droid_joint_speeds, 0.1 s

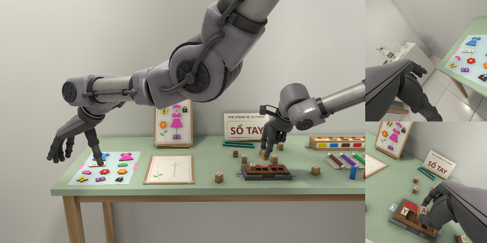R joints -43 5 105 -34 -50 99, 177 -367 86, 13 13 -98, 32 -94 -9, 7, tips 16 31 124, 22 60 125, 5 45 63, -12 43 56, -28 41 50. L joints 30 -16 51 158 46 -166, 623 -3 150, 0 0 -100, -100 0 0, 96, tips 15 12 123, 26 -105 124, 5 -106 125, -16 -106 122, -40 -102 103. Torso joints 652. Base. Camera 96 571 477, 36 -89 -30, -93 -37 -2

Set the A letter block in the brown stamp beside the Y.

[0.27, -0.31, -0.29, -0.42, -0.28, 0.69, 1.00, 0.000, 0.000, 0.000, 0.000, 0.000, 0.000, 0.000, 0.000, 0.000, 0.000, 0.000, 0.000, 0.000, 0.000, 0.000, 0.00, -0.01, 0.00, 0.00, 0.00, 0.00, 0.00, 0.000, 0.000, 0.000, 0.000, 0.000, 0.000, 0.000, 0.000, 0.000, 0.000, 0.000, 0.000, 0.000, 0.000, 0.000, 0.000, 0.000, 0.000, 0.00]
